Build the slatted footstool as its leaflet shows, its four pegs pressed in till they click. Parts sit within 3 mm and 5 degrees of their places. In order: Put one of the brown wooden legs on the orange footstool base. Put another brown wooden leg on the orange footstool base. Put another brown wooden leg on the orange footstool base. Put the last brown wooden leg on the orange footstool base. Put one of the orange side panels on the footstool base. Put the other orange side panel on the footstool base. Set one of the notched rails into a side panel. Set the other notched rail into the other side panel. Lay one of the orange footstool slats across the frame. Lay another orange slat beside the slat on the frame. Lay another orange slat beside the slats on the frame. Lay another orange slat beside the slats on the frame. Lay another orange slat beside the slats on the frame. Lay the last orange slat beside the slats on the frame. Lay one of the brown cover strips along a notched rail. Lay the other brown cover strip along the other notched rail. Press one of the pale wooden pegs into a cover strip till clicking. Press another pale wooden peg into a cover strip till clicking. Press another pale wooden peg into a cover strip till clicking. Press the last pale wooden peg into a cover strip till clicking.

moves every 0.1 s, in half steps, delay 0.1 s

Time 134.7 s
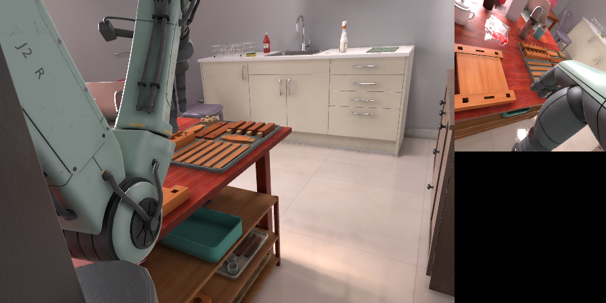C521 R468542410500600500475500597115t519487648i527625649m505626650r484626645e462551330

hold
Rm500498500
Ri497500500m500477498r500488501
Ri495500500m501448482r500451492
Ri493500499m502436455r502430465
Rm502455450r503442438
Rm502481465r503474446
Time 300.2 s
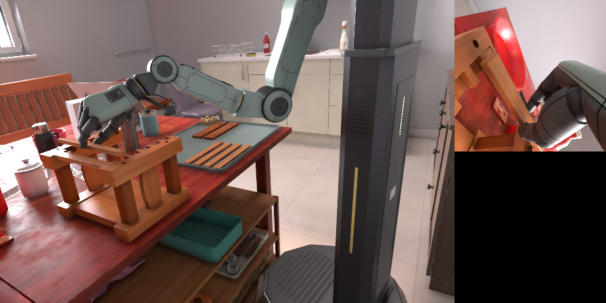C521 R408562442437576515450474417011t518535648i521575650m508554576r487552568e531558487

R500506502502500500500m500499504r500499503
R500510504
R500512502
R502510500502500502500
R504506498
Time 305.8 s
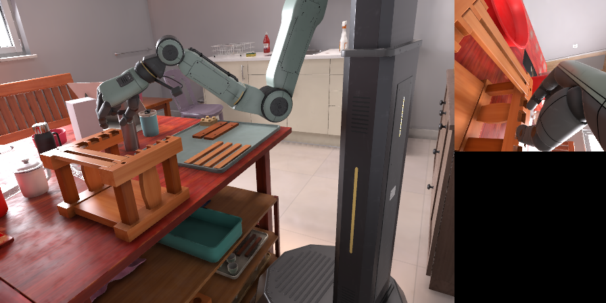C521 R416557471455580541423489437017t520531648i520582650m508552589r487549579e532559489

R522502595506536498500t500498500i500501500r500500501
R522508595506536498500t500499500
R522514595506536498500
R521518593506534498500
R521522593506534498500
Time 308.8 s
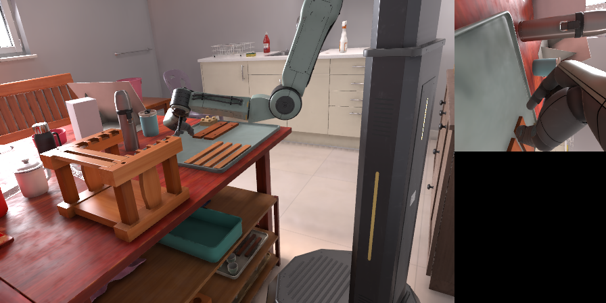C521 R453597560534571562415495552018t520530648i520582650m508552589r487549580e543559496

B453500499
B460500499
B471500500
B485500500
hold
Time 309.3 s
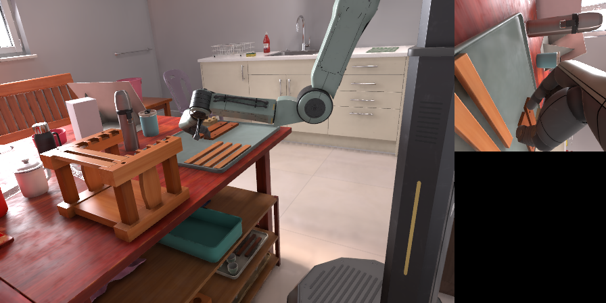C521 R469597545533571562415494552018t520530648i520582650m508552589r487549580e560559480

hold
hold
hold
hold
R500536498
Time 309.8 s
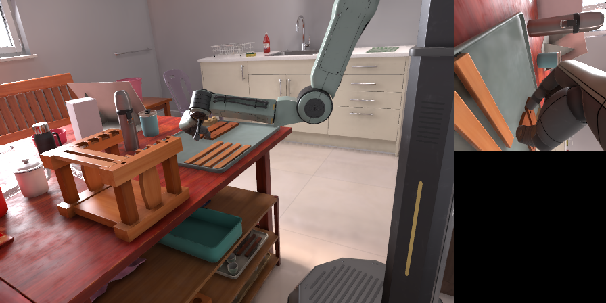C521 R469597545534571562415495552018t520530648i520582650m508552589r487549580e561559479

R498570498
R500552498
hold
R502500498
hold
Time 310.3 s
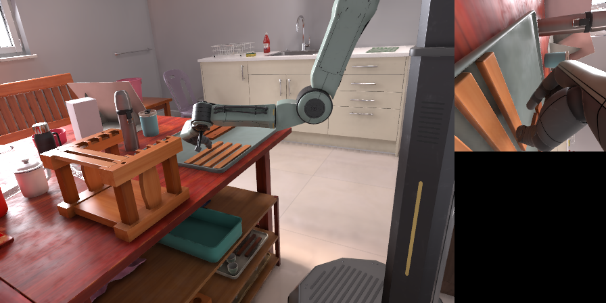C521 R469607545534571562415495552018t520530648i520582650m508552589r487549580e561559479

R500502502
R496510504
R494520506
R496520506
R498514502
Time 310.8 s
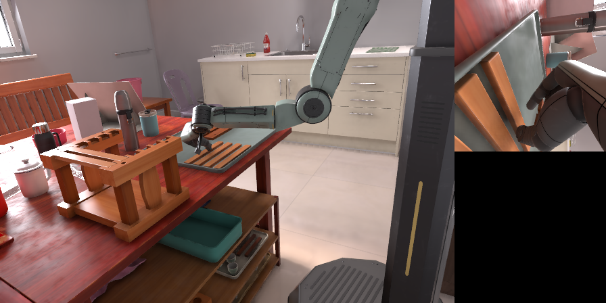C521 R468610546534571562415495552018t520530648i520582650m508552589r487549580e560559480

R498512502
R496510502
R498510502
R500510500t500501500i500498500
R504506498t500504500i500495500
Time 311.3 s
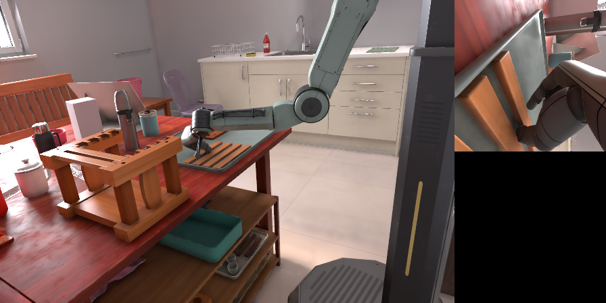C521 R467613546534571562415495552018t518530648i520582650m508552589r487549580e559558480

R508504498
R506504498t501504500i500495500
Rt501503500
Rt502503501i501496500
Rt502501500r500500499
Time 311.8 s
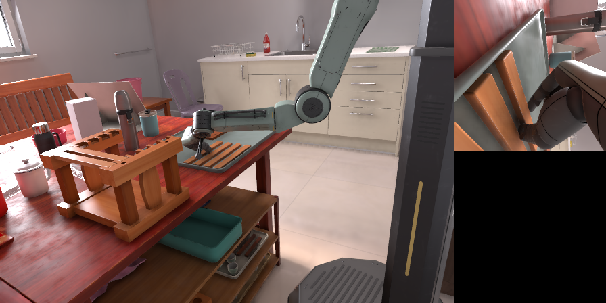C521 R468614546534571562415495552011t517534648i521577650m508552589r487549580e560559480

Rt503505499i501494498m500500498r500500497
Rt503508498i501490497m500500496r500500496
Rt503509498
Rt503510498i501490498m500500496r500500497
Rm500500496r500500497
Rm500500496r500500497
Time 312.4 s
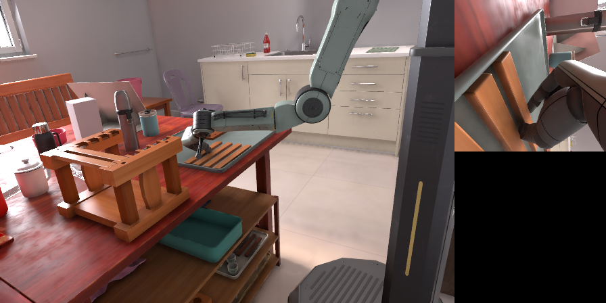C521 R468614546534571562415495552010t517534648i521575650m508552585r487549576e560559480

Rm500500496r500500497
R502500500i501491497m500500496r500501497
R502492500
R500480502t503509498i501493498m500500497r500501497
R500460502t501506499i500496499m500501498
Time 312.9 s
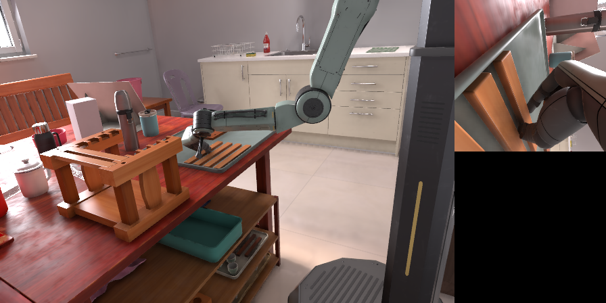C521 R468613546534571562415495552010t519534649i521574650m508553579r487550571e560559480

R500442498i500497499m500501500r500501499
R493426486500494502500m500500502r500501501
R485418473500488502500t500507498i501494498
R476422453500480502500i501492498m499500500
R470430437500472504500t500508498i501491498m500501498r500500499
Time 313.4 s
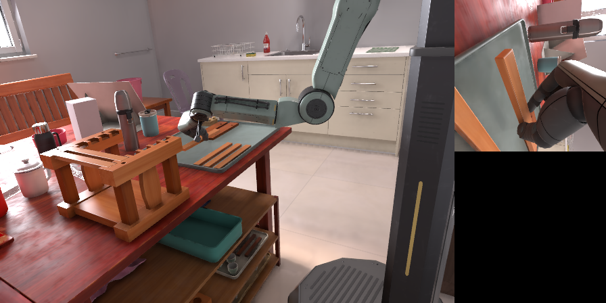C521 R467596543530571564413494548010t519535649i521576650m508553579r487551570e562560479

R465436431500468504500t501509498r500501498
R463438429500468504500t501510497i502490497
R463440429500468504500m500500499
R463444429500466506500
R463448429500466506500t501510498r500500499
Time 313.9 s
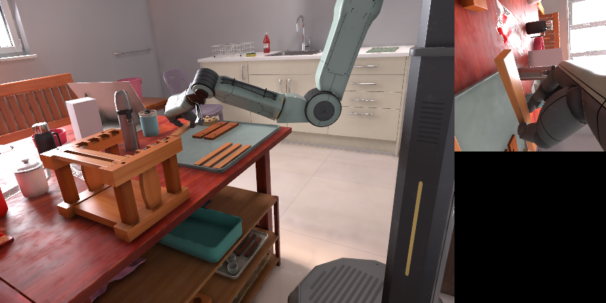C521 R456578524507572569403490520011t519535648i521575650m508554577r487552568e565561475

R463450429500466504500
R461454429500466504500
R459460427498464506500
R459466427498464506500
R461472429498464506500
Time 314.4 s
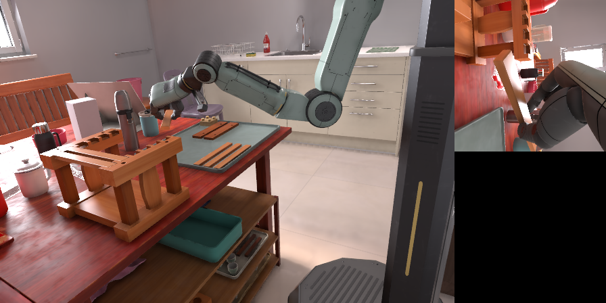C521 R444563502477571567403484484011t519535648i522575650m508554576r487552567e563560472

R461478429498466506500
R459484429498466506500
R459490429500464506500
R459496429500464506500
R459502429498464504500
